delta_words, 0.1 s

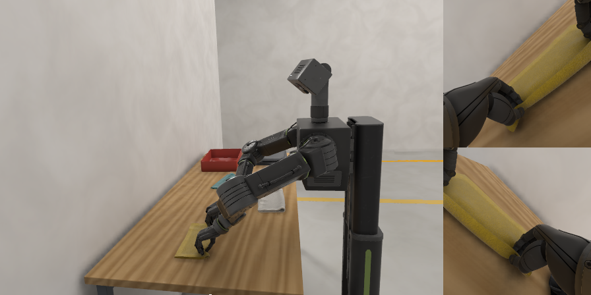R -73 660 1314, -14 99 2, -98 -14 15, 3, tips 14 34 102, 17 49 104, 4 50 105, -10 46 102, -23 48 91. L -100 659 1128, -14 99 2, 98 14 -15, 1, tips 13 -35 102, 18 -48 105, 4 -49 104, -10 -45 102, -23 -47 92. Base. Camera 676, -1 22 98, 100 6 0

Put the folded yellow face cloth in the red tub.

R left 2 up 2 close 3t500508497i500494498m500497499r500500500l500500500 L left 2 up 2 away 1 tipaway 0 close 1t501493497i500505498m500502500r500500500l500500500 B500500500
